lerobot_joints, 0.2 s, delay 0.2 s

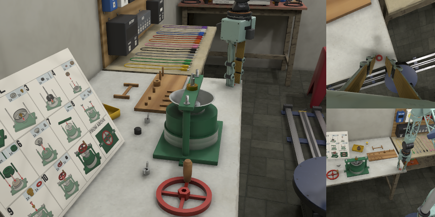R joints -13 46 134 6 0 -146, 563 120 25, 0 0 -100, -47 -88 0, 40. Torso joints 145. Camera 560 1462 517, 19 -88 -43, -98 -21 -1
{"j1.pos": -12.7, "j2.pos": 45.8, "j3.pos": 133.8, "j4.pos": 6.1, "j5.pos": 0.3, "j6.pos": -145.5, "grip.pos": 23, "t1.pos": 144.6}

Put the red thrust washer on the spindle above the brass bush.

{"j1.pos": -10.0, "j2.pos": 45.9, "j3.pos": 136.1, "j4.pos": -2.6, "j5.pos": -1.8, "j6.pos": -139.2, "grip.pos": 23, "t1.pos": 144.5}
